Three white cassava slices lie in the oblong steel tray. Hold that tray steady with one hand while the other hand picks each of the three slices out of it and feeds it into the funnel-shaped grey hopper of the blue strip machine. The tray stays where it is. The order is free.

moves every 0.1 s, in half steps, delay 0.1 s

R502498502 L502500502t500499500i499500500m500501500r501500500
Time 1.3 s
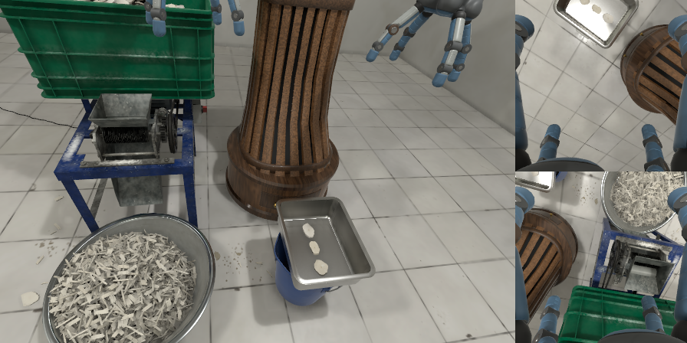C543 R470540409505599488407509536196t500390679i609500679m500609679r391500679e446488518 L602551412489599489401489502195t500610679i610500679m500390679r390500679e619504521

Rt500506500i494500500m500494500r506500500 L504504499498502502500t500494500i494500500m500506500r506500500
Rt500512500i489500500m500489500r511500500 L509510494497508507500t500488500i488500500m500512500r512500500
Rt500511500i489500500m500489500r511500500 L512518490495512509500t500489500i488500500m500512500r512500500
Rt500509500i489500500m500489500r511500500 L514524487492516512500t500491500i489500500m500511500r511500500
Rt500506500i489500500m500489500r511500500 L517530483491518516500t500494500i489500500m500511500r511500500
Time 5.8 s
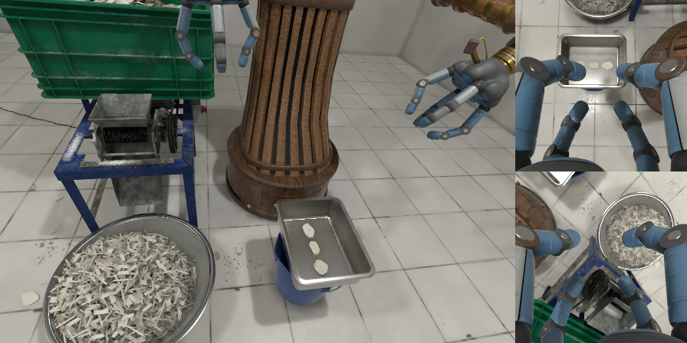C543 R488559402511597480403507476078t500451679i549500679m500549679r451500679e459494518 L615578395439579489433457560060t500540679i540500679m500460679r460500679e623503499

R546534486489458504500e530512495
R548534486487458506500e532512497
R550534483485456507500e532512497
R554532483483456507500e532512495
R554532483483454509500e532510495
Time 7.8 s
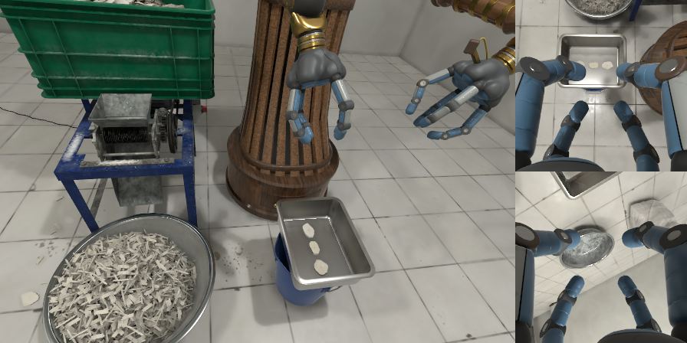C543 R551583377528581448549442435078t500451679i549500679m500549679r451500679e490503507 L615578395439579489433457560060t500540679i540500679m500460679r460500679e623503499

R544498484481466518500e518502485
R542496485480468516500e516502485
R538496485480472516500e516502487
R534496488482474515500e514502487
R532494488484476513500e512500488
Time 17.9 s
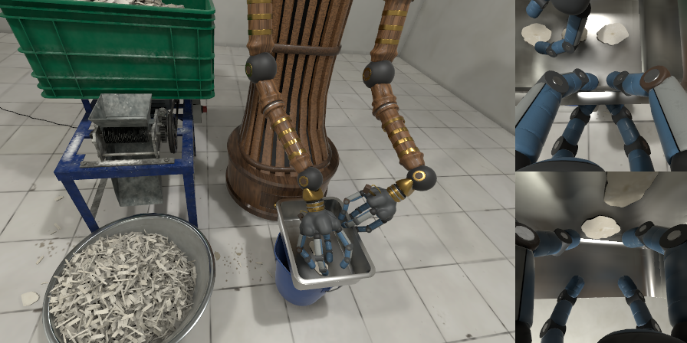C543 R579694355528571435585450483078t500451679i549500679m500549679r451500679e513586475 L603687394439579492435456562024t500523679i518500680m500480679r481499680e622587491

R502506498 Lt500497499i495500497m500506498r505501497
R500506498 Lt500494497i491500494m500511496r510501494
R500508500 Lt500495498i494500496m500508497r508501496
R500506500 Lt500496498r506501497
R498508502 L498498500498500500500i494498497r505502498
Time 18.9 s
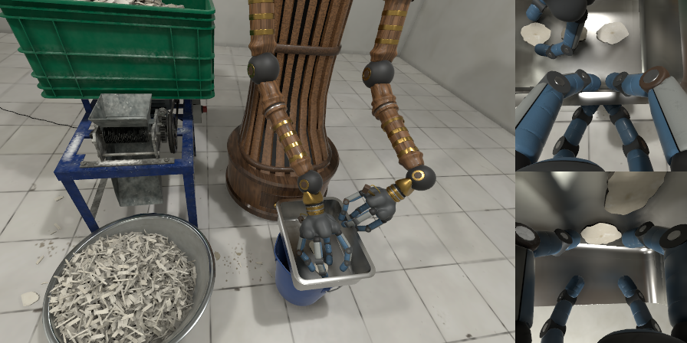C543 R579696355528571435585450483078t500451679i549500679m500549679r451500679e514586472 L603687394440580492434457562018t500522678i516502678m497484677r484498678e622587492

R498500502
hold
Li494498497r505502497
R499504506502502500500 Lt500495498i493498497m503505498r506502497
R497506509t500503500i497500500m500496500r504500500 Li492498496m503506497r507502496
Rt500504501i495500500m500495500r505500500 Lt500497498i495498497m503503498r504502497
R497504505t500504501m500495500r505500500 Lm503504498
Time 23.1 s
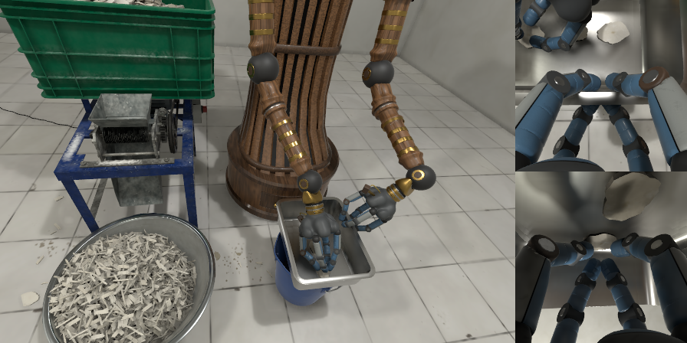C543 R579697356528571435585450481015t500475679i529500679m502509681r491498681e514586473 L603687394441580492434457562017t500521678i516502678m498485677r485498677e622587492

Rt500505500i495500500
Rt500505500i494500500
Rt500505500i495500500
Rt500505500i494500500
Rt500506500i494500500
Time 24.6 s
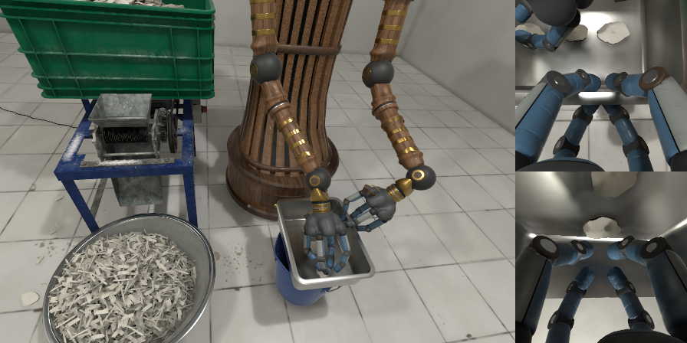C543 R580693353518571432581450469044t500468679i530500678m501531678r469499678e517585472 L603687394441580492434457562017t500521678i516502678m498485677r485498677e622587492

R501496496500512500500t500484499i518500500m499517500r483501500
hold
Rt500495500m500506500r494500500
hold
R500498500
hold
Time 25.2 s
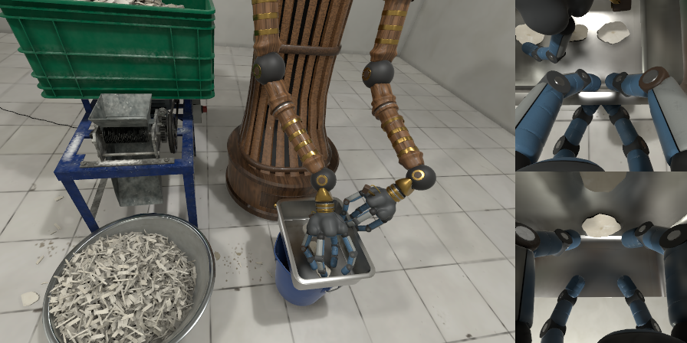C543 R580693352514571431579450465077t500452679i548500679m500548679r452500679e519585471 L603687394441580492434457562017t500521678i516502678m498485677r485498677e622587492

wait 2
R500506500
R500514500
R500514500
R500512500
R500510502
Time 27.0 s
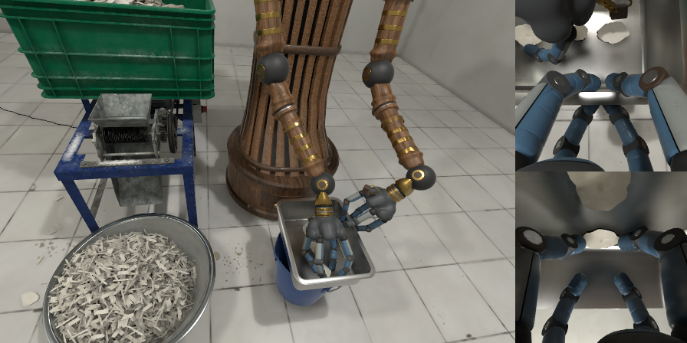C543 R580697352514571431579450465058t500462678i541501679m500539679r459500679e522583468 L603687394441580492434457562017t500521678i516502678m498485677r485497677e622587492

Rt500499500i499499499m500495500r504500500
Rm500495500r504500500
Rm500495500r504500500
Rm500495500r504500500
Rm500495500r504500500
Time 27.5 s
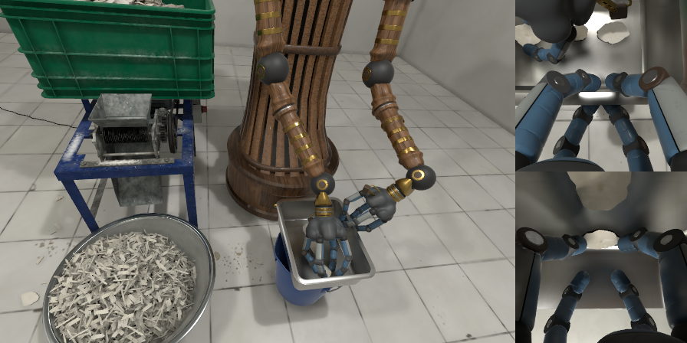C543 R580697352514571431579450465051t500462678i540501679m500532679r465500679e522583467 L603687394441580492434457562017t500521678i516502678m498485677r485498677e622587492

Ri500499500m500495500r504500500
Rm500495500r504500500
Rm500495500r504500500
Rm500495500r505500500
Rm500494500r505500500
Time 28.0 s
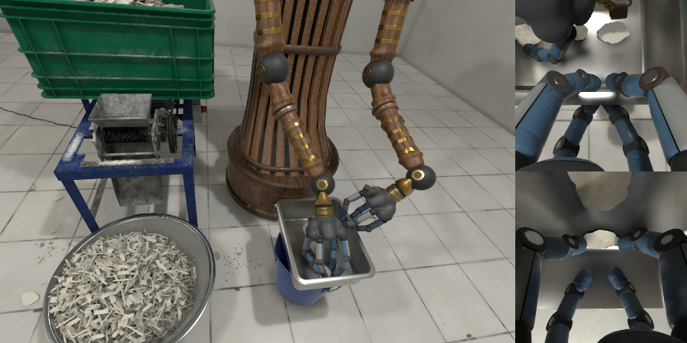C543 R580697352514571431579450465044t500462678i541501679m500525679r470500679e522583467 L603687394441580492434457562017t500521678i516502678m498485677r485498677e622587492

Rm500494500r505500500
Rm500494500r505500500
Rm500494500r505500500
Rm500494500r505500500
Rm500494499r505500500
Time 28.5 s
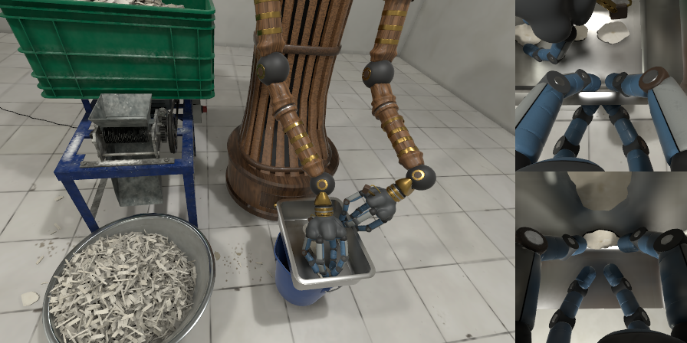C543 R580697352514571431579450465036t500462678i541501679m500517680r477500679e522583467 L603687394441580492434457562017t500521678i516502678m498485677r485498677e622587492

Rm500493499r505500500
Rm500494500r505500500
Rm500495500r506500500
Rm500495500r506500500
Rr506500500
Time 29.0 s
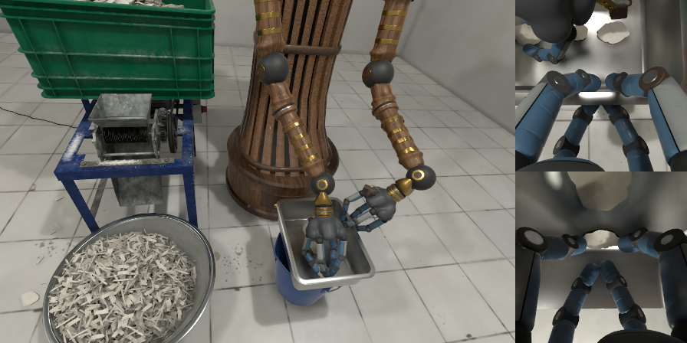C543 R580697352514571431579450465028t500462678i541501679m500509680r484500680e522583467 L603687394441580492434457562017t500521678i516502678m498485677r485498677e622587492

Rr507500499
Rr508501499
Rt500501500i498499499m499495497r505501497
Rt500502499i495499498m498493496r506501495
hold
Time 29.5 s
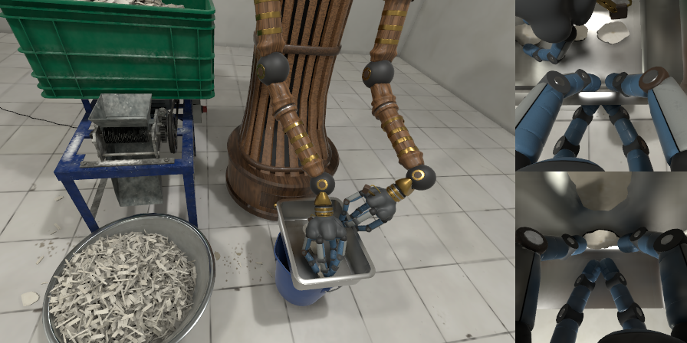C543 R580697352514571431579450465026t500462678i541502679m503507680r489499680e522583468 L603687394441580492434457562017t500521678i516502678m498485677r485498677e622587492

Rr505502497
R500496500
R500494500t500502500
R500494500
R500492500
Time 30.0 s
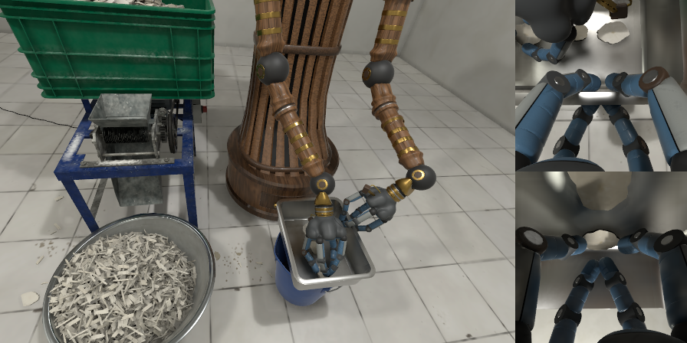C543 R580697352514571431579450465024t500462678i539503678m503505679r489498679e522584468 L603687394441580492434457562017t500521678i516502678m498485677r485498677e622587492

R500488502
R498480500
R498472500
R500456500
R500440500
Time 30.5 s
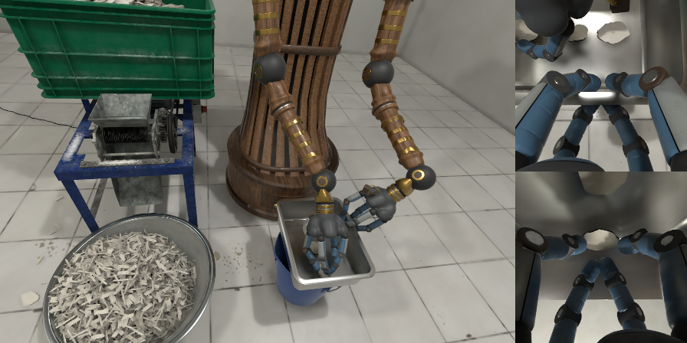C543 R580692352514571431579450465022t500463678i537501677m503505679r489498679e518585472 L603687394441580492434457562017t500521678i516502678m498485677r485498677e622587492

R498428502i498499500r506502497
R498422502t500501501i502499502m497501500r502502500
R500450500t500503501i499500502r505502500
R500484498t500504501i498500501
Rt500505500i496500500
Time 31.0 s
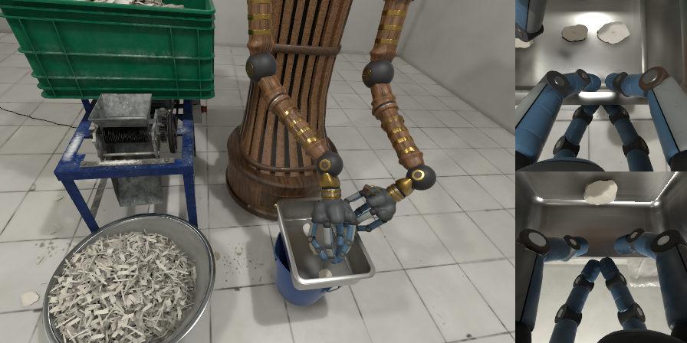C543 R580676352514571431579450465022t500465679i537500679m503507679r489498680e513587479 L603687394441580492434457562017t500521678i516502678m498485677r485498677e622587492

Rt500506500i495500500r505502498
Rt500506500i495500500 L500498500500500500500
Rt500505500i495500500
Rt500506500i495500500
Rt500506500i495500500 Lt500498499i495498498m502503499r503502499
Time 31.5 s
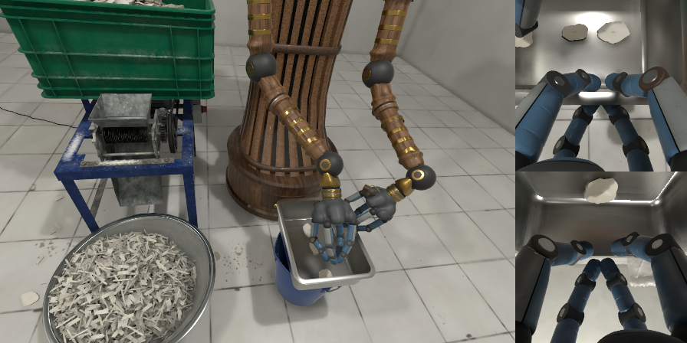C543 R580676352514571431579450465014t500474679i530500679m503508680r490498681e513587479 L603687394441580492433458561016t500521678i516502678m498485677r485498677e622587492

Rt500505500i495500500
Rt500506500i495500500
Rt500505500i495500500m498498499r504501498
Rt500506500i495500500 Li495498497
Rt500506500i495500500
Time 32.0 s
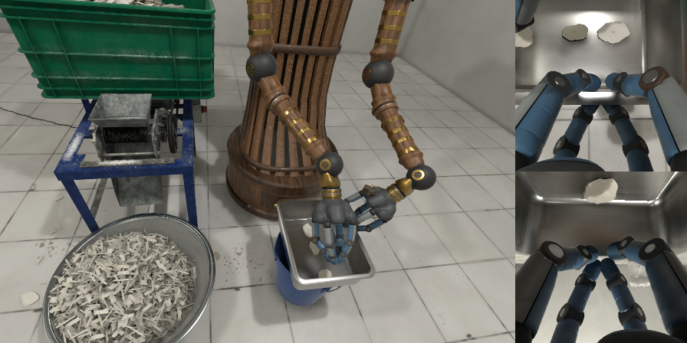C543 R580676352514571431579450465006t500482679i523500679m503508680r490498681e513587479 L603687394441580492434458561017t500521678i516502678m498485677r485498677e622587492

Rt500506500i494500500
Rt500507499i494500500
R498500502t500499499m498507499r495500498
R497504509504498501500t500492499i502500499m498513499r488499499
R498510514509498503500t500486500i509500499m499518500r484499498
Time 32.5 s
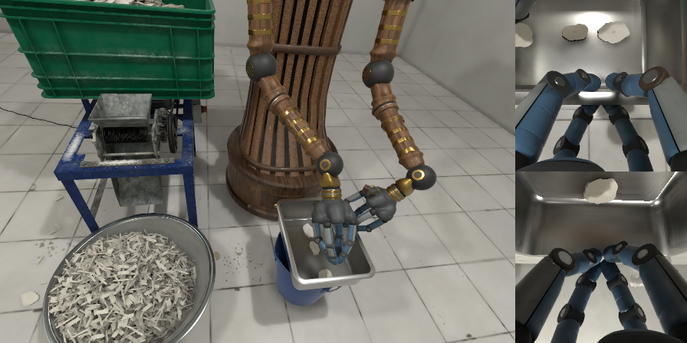C543 R580676352514571431579450465005t500487680i516500680m502511679r488500680e512587479 L603687394441580492434458561017t500521678i516502678m498485677r485498677e622587492

R497516519511498502500t500483499i515500499m499519500r482500499
R496522523513496504500t500483499i518500500m499519500r481500499
R493526530517496503500r487501500
R493528532519496503500
R494530534519494505500
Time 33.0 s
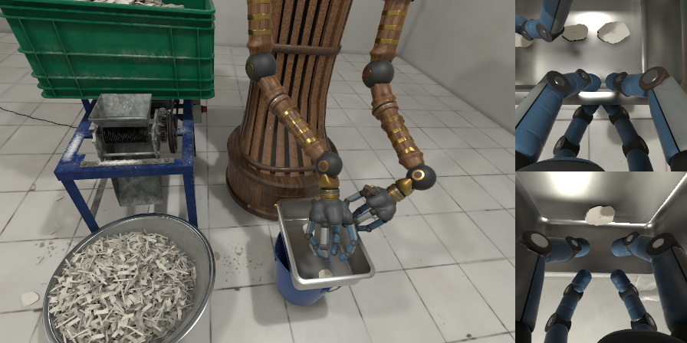C543 R579683359514580441582457462052t500464678i535500679m500536678r464500678e512587479 L603687394441580492434458561017t500521678i516502678m498485677r485498677e622587492

R494530536521494506500
R494530534521494504500
R493528530517494503500
R495524527515496504500
R496520523515498504500
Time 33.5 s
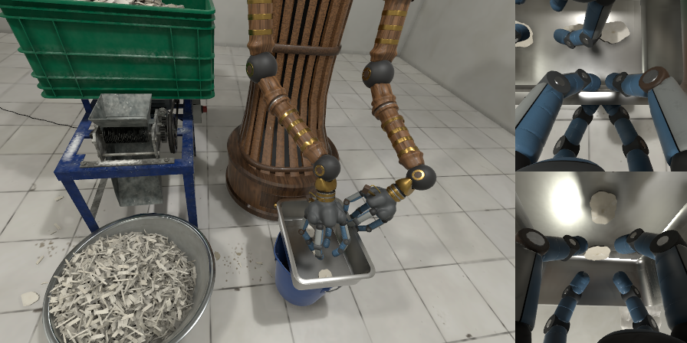C543 R577692369513589457586468460055t500463678i537500679m500538679r463500679e513587477 L603687394441580492433458561017t500521678i516502678m498485677r485498677e622587492

R497514517511498504500
R496510513509498503500
R497506509
hold
hold
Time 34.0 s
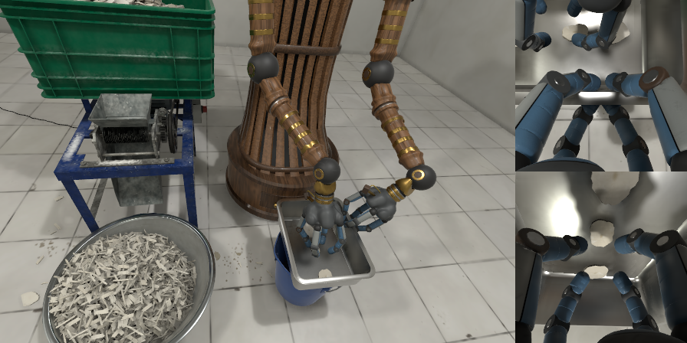C543 R576695373511593464587473459055t500463678i537500679m500538679r463500679e514587476 L603687394441580492433458561017t500521678i516502678m498485677r485498677e622587492

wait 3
R500498500
hold
R500498500
hold
hold
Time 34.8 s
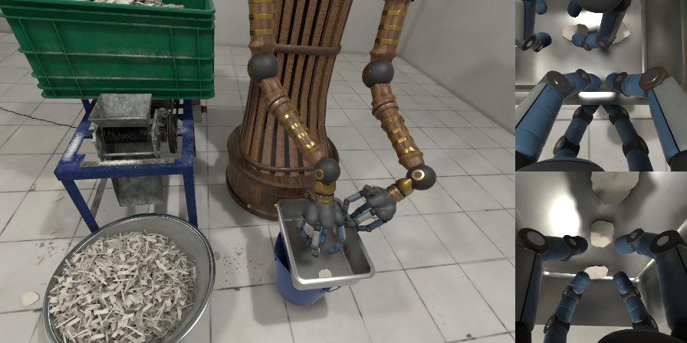C543 R576695372511593464587473459055t500463678i537500679m500538679r463500679e514587476 L603687394441580492434458561017t500521678i516502678m498485677r485497677e622587492

R500506500
R500514500
R500514502
R500512502
R500510502
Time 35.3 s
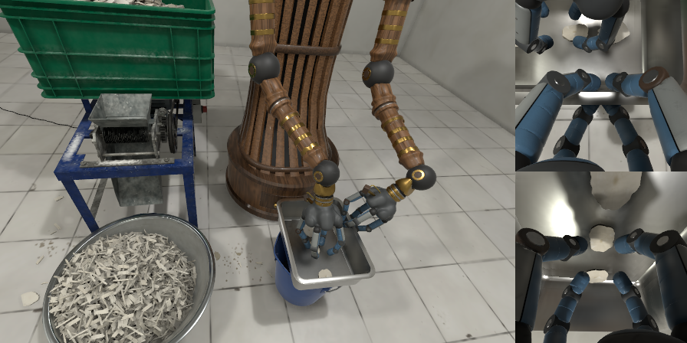C543 R576698372511593464587473459055t500463678i537500679m500538679r463500679e515586474 L603687394441580492434458561017t500521678i516502678m498485677r485497677e622587492

R500508502
hold
Rt500499501
Rt500501501i498500500m500498500r502500500
Rt500503501i495500500m500496500r504500500
Rt500504500
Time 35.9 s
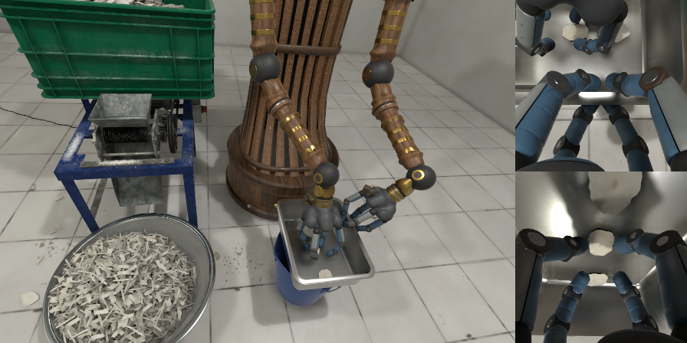C543 R576700373511593464587474459051t500465679i535500679m500536679r464500679e516586474 L603687394441580492433458561017t500521678i516502678m498485677r485497677e622587492

Rt500505500i495500500m500496500r504500500
Rt500505500i495500500m500496500r504500500
Ri495500500m500496500r504500500 L498498502
Rt500504500i495500500m500496500r504500500
Rt500505500i494499500m500496500r504500500
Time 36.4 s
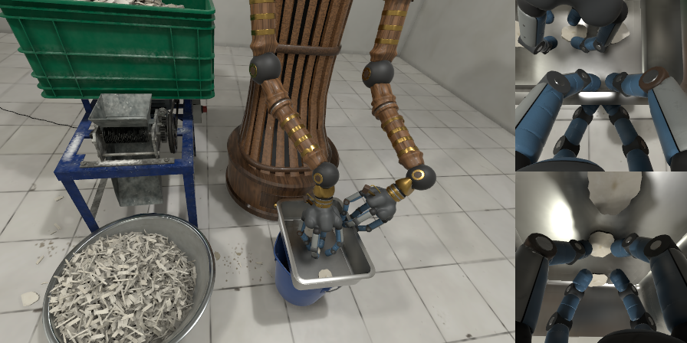C543 R577700373511593464587473459039t500472679i528501679m500530679r470500679e516586474 L603687394441580492433458561017t500521678i516502678m498485677r485497677e622587492

Rt500505500i494499500m500496500r504500500
Rt500505500i499499499m500495500r505500500
Rt500499500m500495500r505500500
Rm500495500r505500500
Rm500495500r505500500
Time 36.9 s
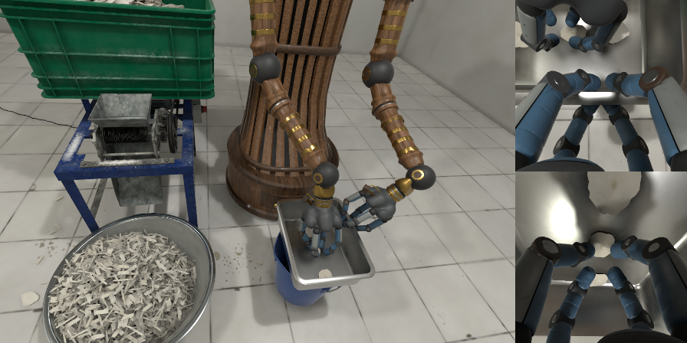C543 R576700373511593464587474459030t500475679i528502679m500525679r476500679e516586474 L603687394441580492433458561017t500521678i516502678m498485677r485497677e622587492

Rt500499500m500495500r505500500
Rm500495500r505500500
Rm500495500r505500500
Rm500495500r505500500
Rm500494500r506500500
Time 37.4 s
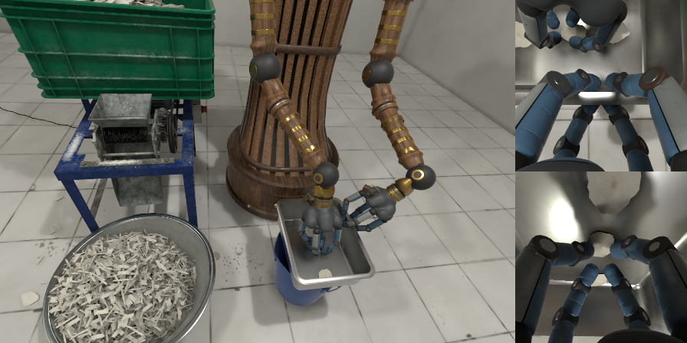C543 R576700373511593464587473459023t500474679i528501679m500517679r483500679e516586474 L603687394441580492433458561017t500521678i516502678m498485677r485497677e622587492

Rm500494500r506500500
Rm500494500r506500500
Rm500494499r506500499
Rm500493499r506500499
Rt500503499i495499498m499494496r506501496
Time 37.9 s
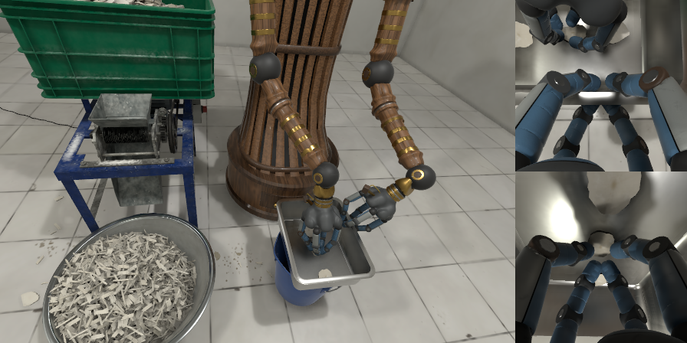C543 R576700373511593464587473459017t500474679i528501679m501511680r490499680e516586474 L603687394441580492433458561017t500521678i516502678m498485677r485497677e622587492

Rr505501496
hold
R500498500
Ri495497498
R500496500
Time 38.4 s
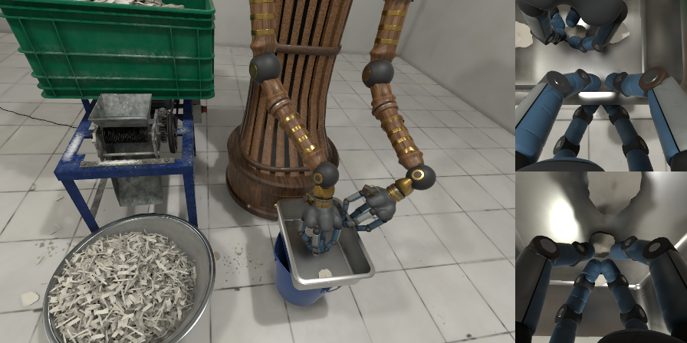C543 R576700373511593464587474459014t500475679i527503679m502509678r491498678e516586474 L603687394441580492433458561017t500521678i516502678m498485677r485497677e622587492

R500494500
R500492500
R500488500
R500482500
R498472500
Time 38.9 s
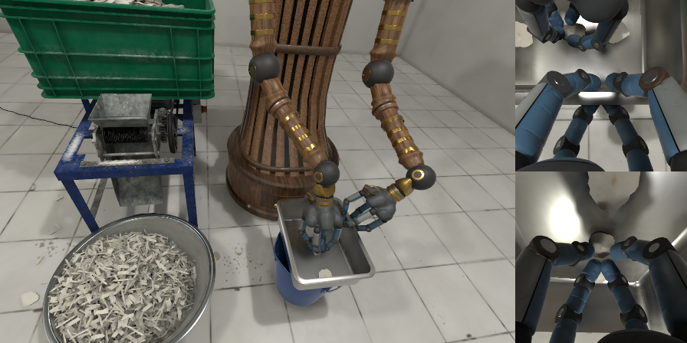C543 R576697373511593464587473459015t500475679i527503679m502509678r491498678e515586475 L603687394441580492433458561017t500521678i516502678m498485677r485498677e622587492

R500456500
R500442500
R500428500
R498420500
R489424504
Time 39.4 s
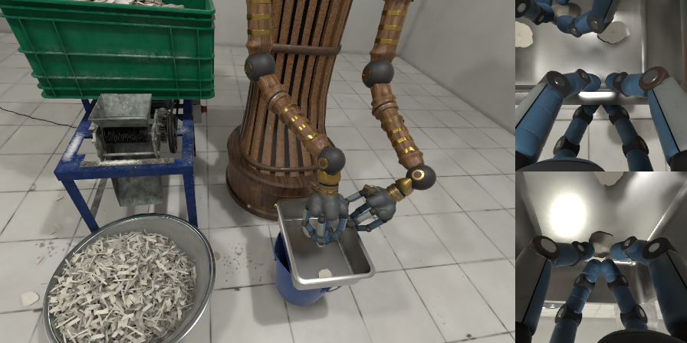C543 R576682373512593464587473459015t500475679i527503679m502509678r491498678e512587479 L603687394441580492434458561017t500521678i516502678m498485677r485498677e622587492

R479432508
R473450511
R473468509
R483484505
hold
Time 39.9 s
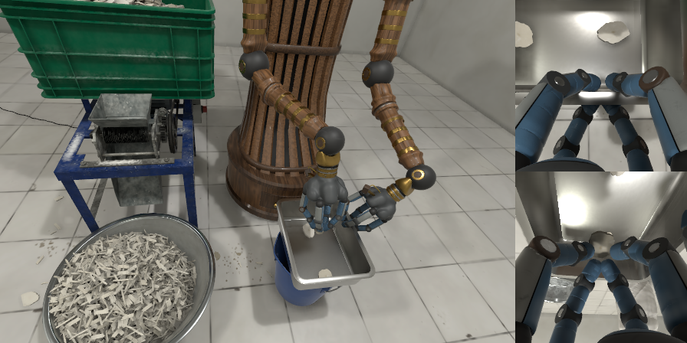C543 R570668375512593464587473459015t500475679i527503679m502509678r491498678e506589487 L603687394441580492433458561017t500521678i516502678m498485677r485497677e622587492

hold
hold
hold
R486486502498508500500
R470474503498518502500
R460466501498526502500
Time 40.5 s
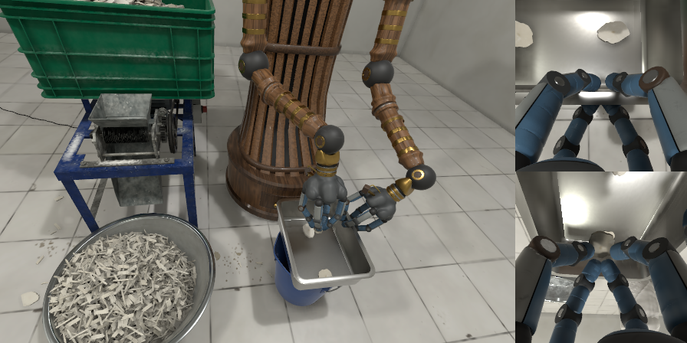C543 R568666375509592463585473455015t500475679i527503679m502509678r491498678e505589488 L603687394441580492434458561017t500521678i516502678m498485677r485497677e622587492

R453460500496530503500
R449454501496534503500
R445452501497536505500
R443452502495538505500
R443452500495538505500
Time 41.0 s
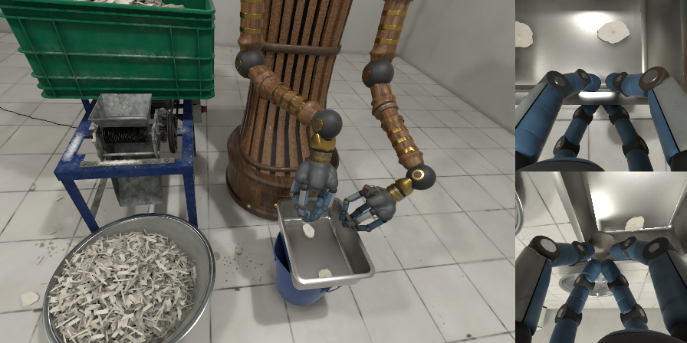C543 R554654375495591460568473432015t500475679i527503679m502509678r491498678e502589492 L603687394441580492434458561017t500521678i516502678m498485677r485498677e622587492

R445452499497538505500
R445452499497538505500
R443450500497538505500
R443450500497538505500
R445450499497538505500
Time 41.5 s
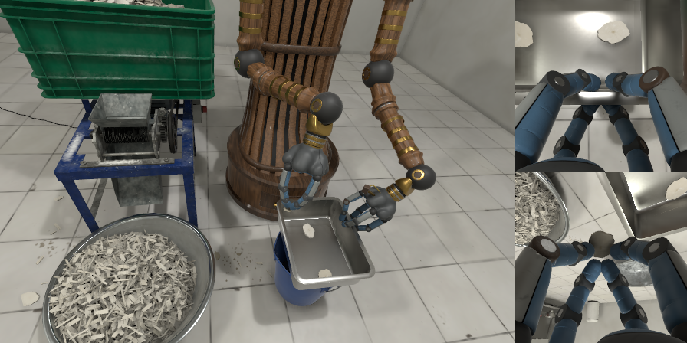C543 R538641375478589461540472413015t500475679i527503679m502509678r491498678e502589492 L603687394441580492434458561017t500521678i516502678m498485677r485497677e622587492

R445450499495538505500
R443450500495538505500
R443452500497538505500
R443452500497538505500
R443452500497538505500
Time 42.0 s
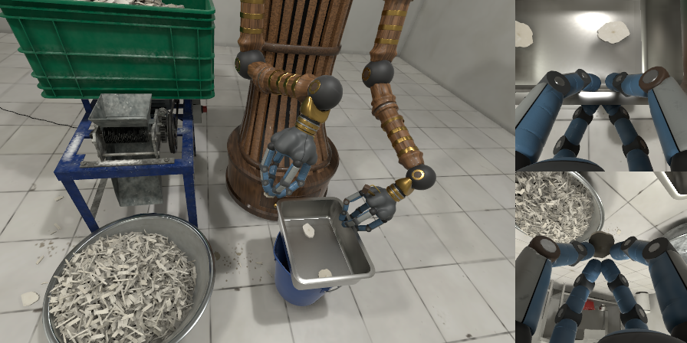C543 R523629375464587467512469406015t500475679i527503679m502509678r491498678e503589489 L603687394441580492433458561017t500521678i516502678m498485677r485497677e622587492

R443454502497538505500
R444456506497538505500
R444458508497538505500
R444460508497538505500
R443464510497538505500
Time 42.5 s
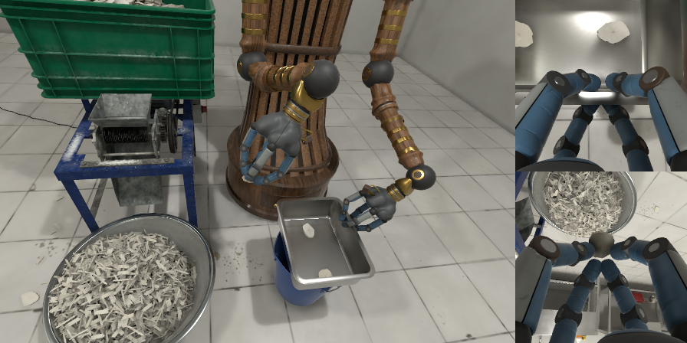C543 R505615376451585481475465410015t500475679i527503679m502509678r491498678e506588482 L603687394441580492433458561017t500521678i516502678m498485677r485497677e622587492

R447466509497536505500
R463474506499526504500e515496481
R480486503498514502500e519498491
R491492506500508502500e520498497
R491494506500506502500e518498497
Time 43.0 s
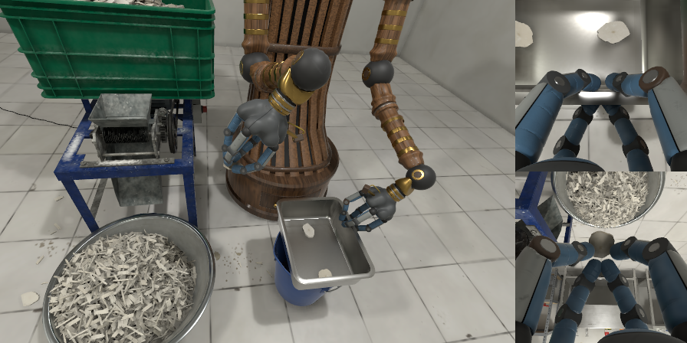C543 R495609378445583491455462419015t500475679i527503679m502509678r491498678e509588478 L603687394441580492433458561017t500521678i516502678m498485677r485497677e622587492

R489494504498508502500e518498497
R489492504498508502500e518498497
R490492504500506500500e518498497
R489492504500506500500e515498495
R489494504498508502500e515498495
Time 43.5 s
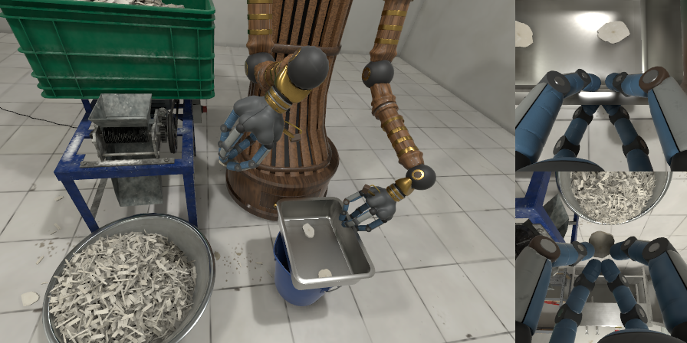C543 R492607379444583495450462422015t500475679i527503679m502509678r491498678e513587478 L603687394441580492433458561017t500521678i516502678m498485677r485497677e622587492

R489494504498508502500e515496495
R475486508498514502500e527494493
R452476516498526502500e542490487
R434468528498532502500e548488482
R417464537500534502500e545488478
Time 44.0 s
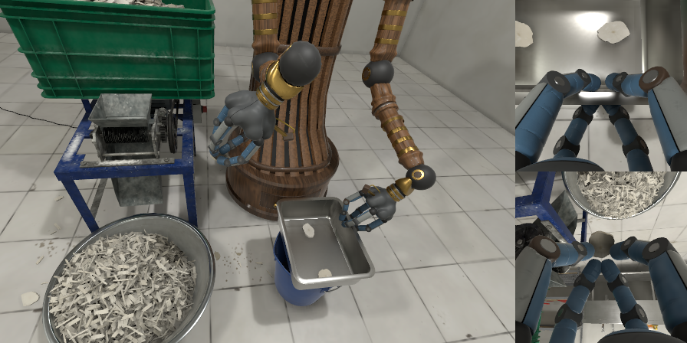C543 R483603382443582503439460432015t500475679i526503679m502509678r491498678e521585476 L603687394441580492433458561017t500521678i516502678m498485677r485497677e622587492

R408466544500534502500e536488473
R407468549500534502500e537484469
R405470551500534502500e550476461
R408476556500534502500e561468451
R409482560501534504500e563462442
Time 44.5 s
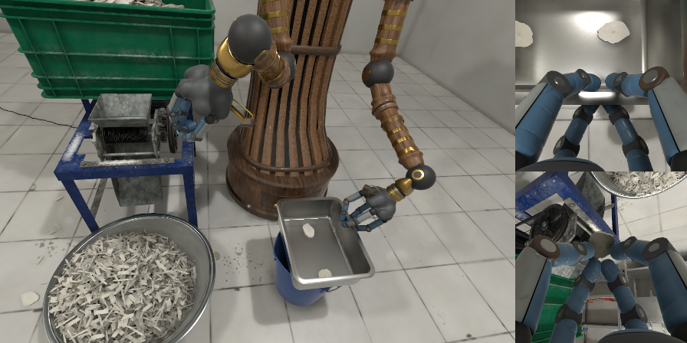C543 R458595395447582521420460455015t500475679i526503679m502509678r491498678e534580466 L603687394441580492433458561017t500521678i516502678m498485677r485497677e622587492

R409484562501532504500e559456431
R412488564501532504500e549448418
R412488566501532504500e535440407
R412488566501532504500e505450410
R410488566501532504500e465474429
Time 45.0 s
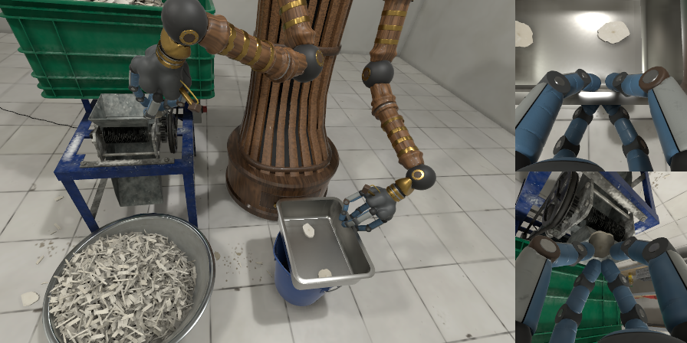C543 R434592413456582537410460482015t500475679i526503679m502509678r491498678e544566443 L603687394441580492434458561017t500521678i516502678m498485677r485497677e622587492

R410490566501532504500e439490442
R410492566501532504500
R417498561501530504500
R430508555500528502500
R441526549498522502500
